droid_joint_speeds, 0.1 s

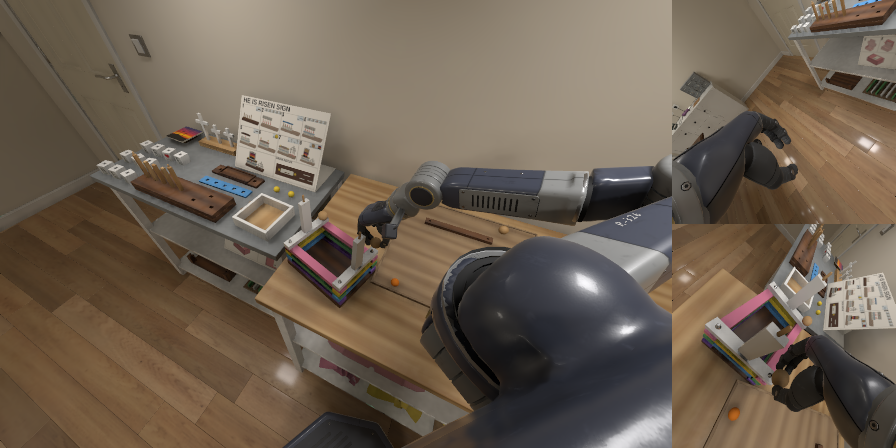R joints 94 101 -105 115 87 -43 0, 384 -366 151, -10 -15 -98, 93 34 -14, 22, tips 15 28 124, 24 65 125, 6 65 125, -10 43 56, -22 42 51. L joints 87 56 -49 118 58 -102 12, 386 410 251, 0 0 -100, -99 -17 0, 32, tips 15 -23 124, 23 -70 125, 7 -70 125, -10 -40 66, -22 -39 59. Torso joints 608. Base. Head -34 46. Camera 99 -45 650, 57 -39 -72, -56 -83 0

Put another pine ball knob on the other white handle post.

[-0.09, -0.13, -0.03, -0.12, 0.13, -0.03, -0.47, 0.92, 0.000, 0.000, 0.000, 0.000, 0.000, 0.000, 0.000, 0.000, 0.000, 0.000, 0.000, 0.000, 0.000, 0.000, 0.000, 0.00, 0.00, 0.00, 0.00, 0.00, 0.00, 0.00, 0.66, 0.000, 0.000, 0.000, 0.000, 0.000, 0.000, 0.000, 0.000, 0.000, 0.000, 0.000, 0.000, 0.000, 0.000, 0.000, 0.000, 0.000, 0.000, 0.00, 0.00, 0.00]
